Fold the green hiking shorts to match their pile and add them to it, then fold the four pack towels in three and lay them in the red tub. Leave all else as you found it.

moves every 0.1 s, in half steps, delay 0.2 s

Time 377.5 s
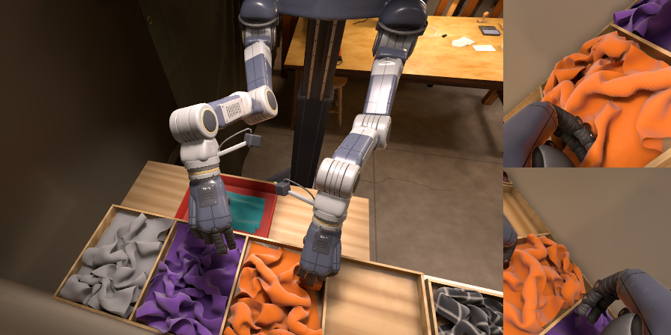C552 R475623307502599486516486402032t515523624i524570625m506570626r490541566l479539559e494614400 L519651298500600500531500595011t515467624i524440625m506441626r490460566l479461559e572628382

Lt500497500i499506500m500505500
Lt500496500i499506500m500505500
Lt500496500i500506499m500506499
Lt500495500i500507498
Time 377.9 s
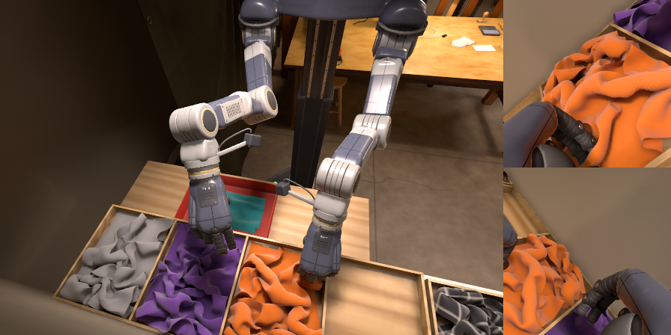C552 R475623307502599486516486402032t515523624i524570625m506570626r490541566l479539559e494614400 L519651298500600500531500595002t515464624i524446626m506447626r490460566l479461559e572628382

Lt500494500m500505500
Lt501482494i497509497m499509496r500500498l500500499
Lt504465483i494516493m498517489r500500497l500500497
Lt506453472i491523488m496524483
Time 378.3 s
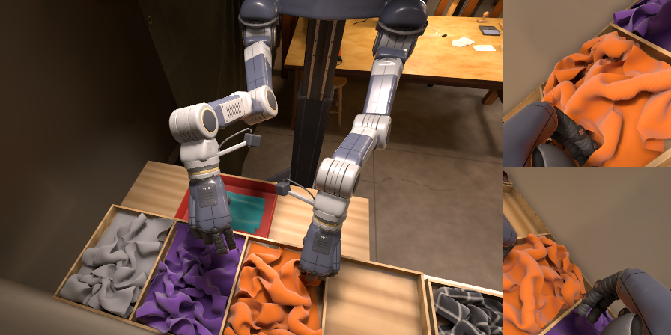C552 R475623307502599486516486402032t515523624i524570625m506570626r490541566l479539559e494614400 L519651298500600500531500595000t515464626i525450625m507449627r490460566l479461559e572628382

Lr500500497l500500497
Lr500500497
Lr500500497l501499498
Lr500500497l501499498
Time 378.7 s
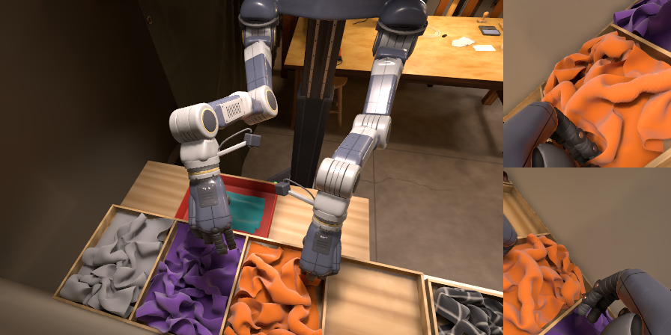C552 R475623307502599486516486402032t515523624i524570625m506570626r490541566l479539559e494614400 L519651298500600500531500595000t515462625i524451625m507450626r490460563l479461556e572628382

Li491522488m496524484r500500497l500499498
Ll500500498
Lr500499498l500500498
Ll500499498
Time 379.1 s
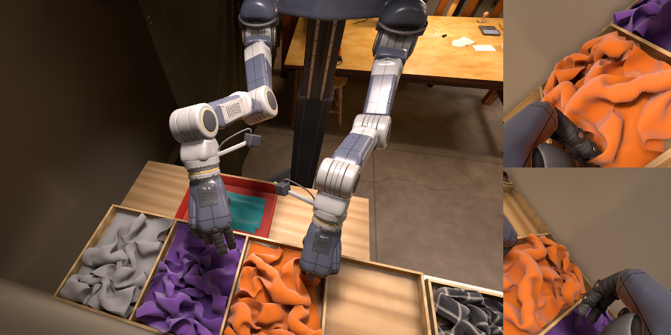C552 R475623307502599486516486402032t515523624i524570625m506570626r490541566l479539559e494614400 L519651298500600500531500595000t515462625i525452625m507450627r491460559l479460553e572628382

L503496503498502500500r499499498
L503488503498506500500r499499499
L505480503498512501500r499499499
L507470504498520501500r500498499
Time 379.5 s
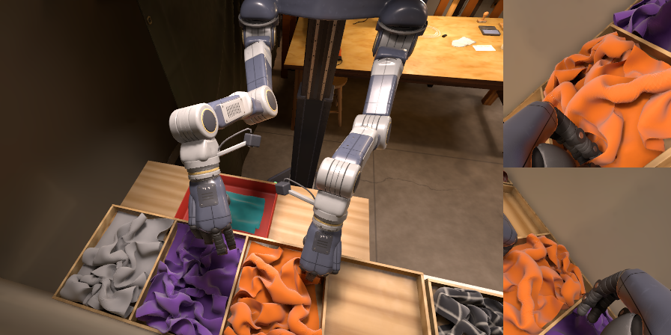C552 R475623307502599486516486402032t515523624i524570625m506570626r490541566l479539559e494614400 L519650298500600500533500595000t515462625i525452625m507450627r490459557l478459551e572628382

L512468503498524501500
L514466501495526503500
R503500503500502500500 L516468504495528503500
R511506499502506500500 L518470502497528503500
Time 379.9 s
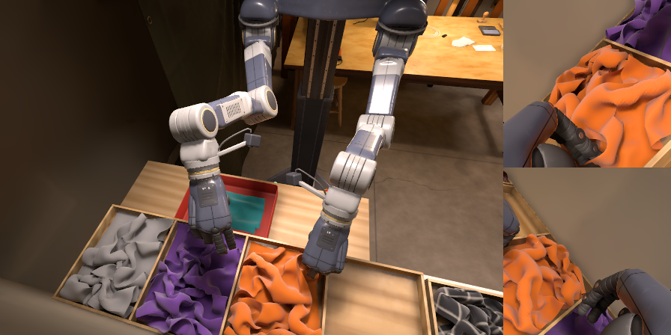C552 R475623307502599486516486402032t515523624i524570625m506570626r490541566l479539559e494614400 L521644298498600497548504587000t515462625i525452625m507450627r490457556l478459551e574627380

R517514496502512500500 L520472501497528503500
R522522493504516501500 L523476500497528503500t506454473
R527528490504520501500 L525478500497528503500
R529530491504524501500 L525482500497526503500
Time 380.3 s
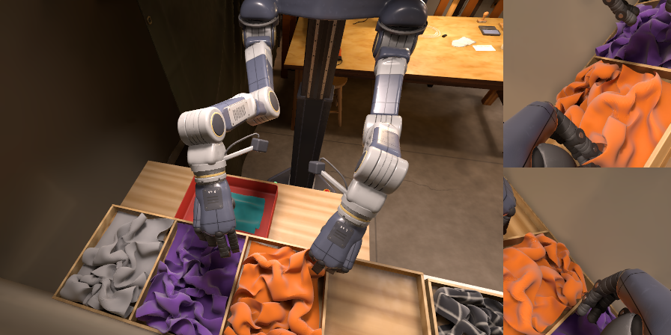C552 R478627305501599488508488401032t515523624i524570625m506570626r490541566l479539559e497616400 L525638297495600495566507575000t515462625i525452625m507450627r490457556l478459551e578625378

R529534493502526500500 L525484500497522503500
R526536494502526500500e526514504 L518488502497518503500
R524534494500524500500 L512492503498512501500
R522532495500522500500 L505496503
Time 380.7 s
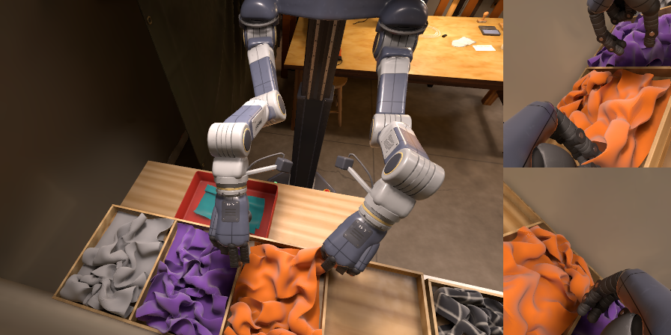C552 R484634303499600491489491401032t515523624i524570625m506570626r490541566l479539559e502620401 L530635297492599494578510562000t515462625i525452625m507450627r490457556l478459551e581623377

R517528498502520500500
R511522499502516500500
R508514502500512500500
R503506503
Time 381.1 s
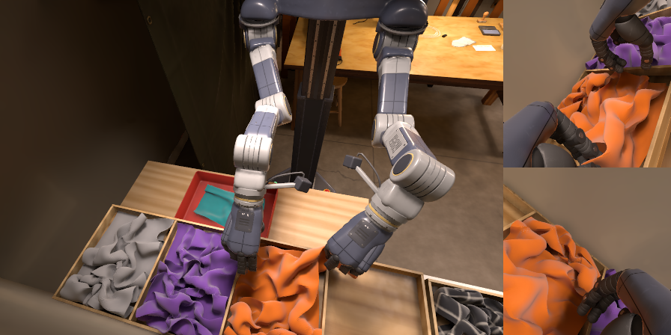C552 R488641301497600492474491404032t515523624i524570625m506570626r490541566l479539559e506622402 L530634297492599493579511560000t515462625i525452625m507450627r490457556l478459551e582623377

hold
hold
hold
hold
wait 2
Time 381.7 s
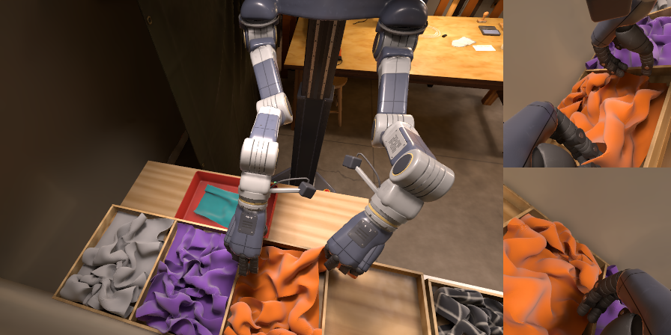C552 R488642301497600492471491405032t515523624i524570625m506570626r490541566l479539559e506623402 L530634297492599493579511560000t515462625i525452625m507450627r490457556l478459551e582623377

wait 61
R506506510502498499500t500502500i500499500m500498500
R511516513507496498500t501511498i500495499m500494498r500500498l500500499
R511528513507496498500t500505499i500498499m500497499r500499500l501500500
R506536510504496499500t501512497i499494499m500494498r500500498l500500498
R502536507t499495501i500501501m500502501r500500501l500500501
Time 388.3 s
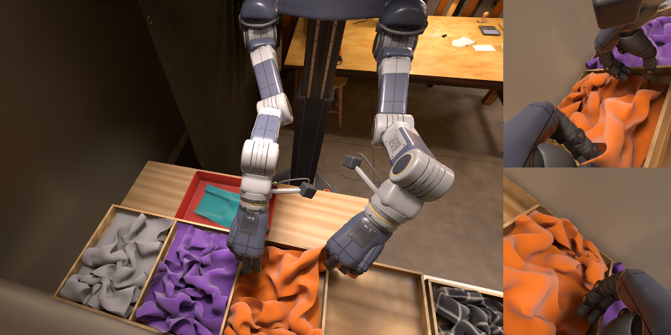C552 R490645303499600495473495404021t516530623i524567625m506566624r490540565l479539559e506624403 L530634297492599493579511560000t515462625i525452625m507450627r490457556l478459551e582623377

R500528506502500499500
R499514504
R499504504t500497501
hold
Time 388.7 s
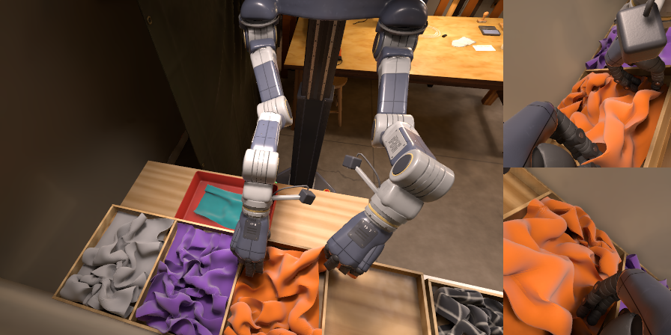C552 R490652303499600497474497403026t515526624i523567626m506568625r490540566l479539560e506627404 L530634297492599493579511560000t515462625i525452625m507450627r490457556l478459551e582623377

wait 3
Rt500504500i500496500m500497500
Rt500506500i500494500m500495500
Ri500494500
Rt500505500i500494500m500495500
